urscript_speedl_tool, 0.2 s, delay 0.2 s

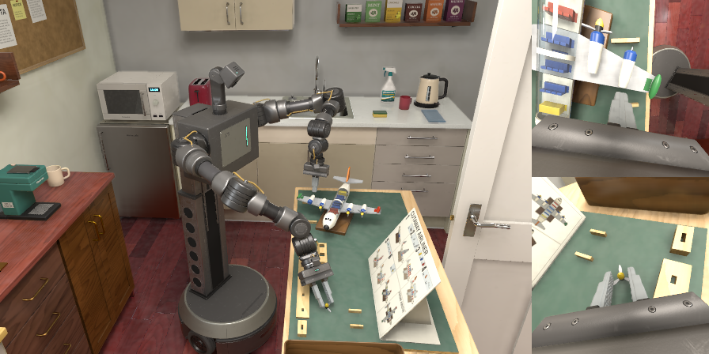R 181 1045 1075, 32 67 -67, -90 0 -43, 26. L 205 953 1699, -6 99 -14, -93 -1 36, 0. Base. Camera 1080, -1 46 89, 100 2 0

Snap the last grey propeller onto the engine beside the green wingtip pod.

speedl(in_tool([-0.001, -0.001, 0.001, 0.00, 0.00, 0.00]), a=5) # right
rq_move(254) # right
speedl(in_tool([0.000, 0.000, 0.000, 0.00, 0.00, 0.00]), a=5) # left
rq_move(255) # left
set_base([0.000, 0.000, 0.00])
